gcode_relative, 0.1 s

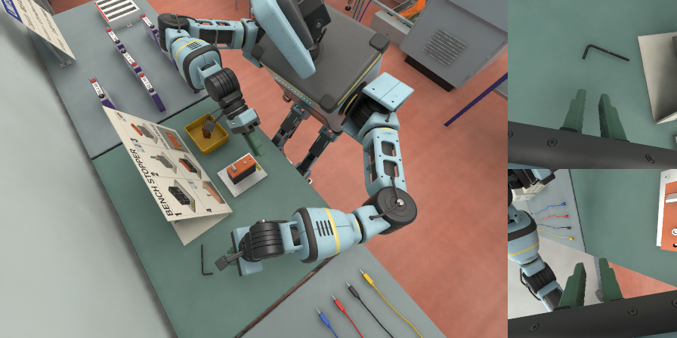R 438 105 208, 9 78 -62, -1 -62 -79, 20. L 685 256 87, 38 -23 -89, -48 -87 2, 20. Base. Camera 671 345 810, -28 -31 -91, -73 68 -1

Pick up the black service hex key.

T1 G91 G1 X-0.6 Y1.4 Z2.9 A1.8 B-2.1 C1.4 S19.9
T2 G91 G1 X16.4 Y-2.0 Z-7.3 A0.0 B-0.2 C-1.9 S19.5
